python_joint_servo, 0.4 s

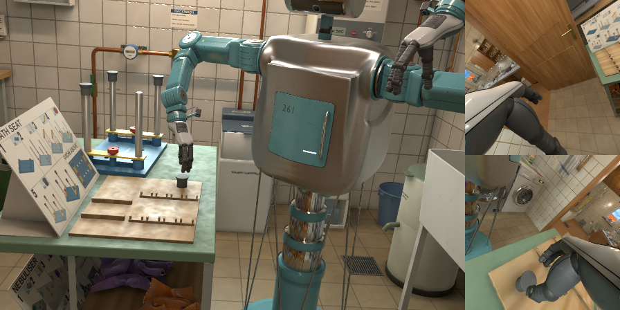R joints 90 101 -121 131 92 -31 -42, 270 -324 87, 0 0 -100, 52 85 0, 52, tips 15 13 125, 21 80 126, 4 80 125. L joints 89 76 -28 118 99 -107 27, 355 360 474, 1 0 -100, -97 26 -1, 96, tips 15 12 123, 21 -106 124, 4 -106 125. Torso joints 354. Base. Camera 1266 641 610, -75 -58 -33, -63 77 8
right.servo_j([1.567, 1.763, -2.115, 2.285, 1.606, -0.537, -0.740])
right.gripper.move(0.052)
right.move_thumb(0.015, 0.013, 0.125)
right.move_index(0.021, 0.080, 0.126)
right.move_middle(0.004, 0.080, 0.125)
left.servo_j([1.557, 1.335, -0.485, 2.051, 1.725, -1.866, 0.467])
left.gripper.move(0.096)
left.move_thumb(0.015, 0.012, 0.123)
left.move_index(0.021, -0.106, 0.124)
left.move_middle(0.004, -0.106, 0.125)
torso.move(0.354)
base.move(0.000, 0.000, 0.000)

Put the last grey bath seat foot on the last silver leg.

right.servo_j([1.547, 1.738, -2.150, 2.239, 1.653, -0.482, -0.812])
right.gripper.move(0.053)
